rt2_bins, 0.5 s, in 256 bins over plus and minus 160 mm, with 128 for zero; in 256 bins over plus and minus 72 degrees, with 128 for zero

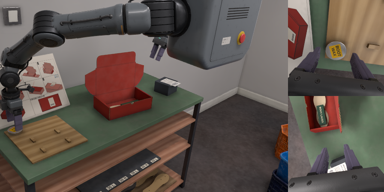R 488 -251 241, 3 38 -93, 100 -7 0, 40. L 525 533 55, 0 0 -100, -100 0 0, 77. Base. Camera -555 872 707, 63 -65 -42, -68 -73 9

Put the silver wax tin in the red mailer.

0 128 128 128 128 128 128 145 129 129 103 128 128 128 45 128 128 128
